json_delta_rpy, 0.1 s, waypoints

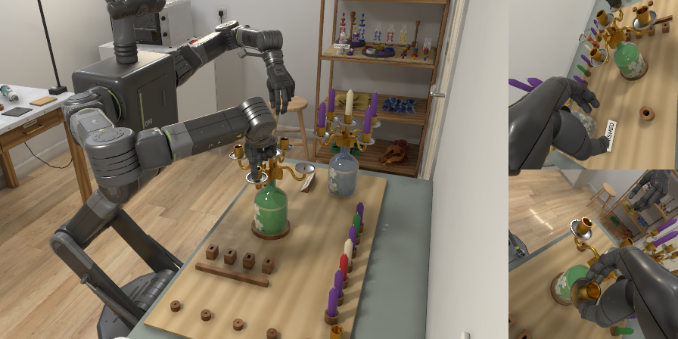R 444 -115 1027, 0 5 -100, -28 96 5, 36, tips 15 21 124, 24 72 126, 7 72 126, -10 40 66, -21 39 60. L 378 257 1057, 0 0 -100, -64 77 0, 45, tips 15 -16 124, 24 -76 125, 6 -77 125, -10 -40 66, -22 -39 59. Base. Camera 805 -1046 1571, -32 82 -48, 93 36 -2

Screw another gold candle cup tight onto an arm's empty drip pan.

{"right": {"position": {"x": 1.2, "y": 1.0, "z": -1.2}, "rotation": {"roll": 0.0, "pitch": -1.2, "yaw": 18.7}, "grip": 0.38, "thumb": {"thumb_x": -0.1, "thumb_y": -0.5, "thumb_z": 0.0}, "index": {"index_x": 0.2, "index_y": 0.4, "index_z": 0.2}, "little": {"little_x": 0.2, "little_y": 0.1, "little_z": 0.0}}, "left": {"position": {"x": -0.2, "y": 0.6, "z": -0.3}, "rotation": {"roll": -0.2, "pitch": 0.0, "yaw": -0.5}, "thumb": {"thumb_x": 0.2, "thumb_y": 0.0, "thumb_z": 0.0}, "index": {"index_x": 0.0, "index_y": 0.2, "index_z": -0.1}, "middle": {"middle_x": 0.0, "middle_y": -0.2, "middle_z": 0.0}, "ring": {"ring_x": 0.0, "ring_y": 0.1, "ring_z": -0.6}, "little": {"little_x": 0.7, "little_y": 0.1, "little_z": -0.4}}, "base": {"forward": 0.0, "left": 0.7, "turn_left": 0.0}}
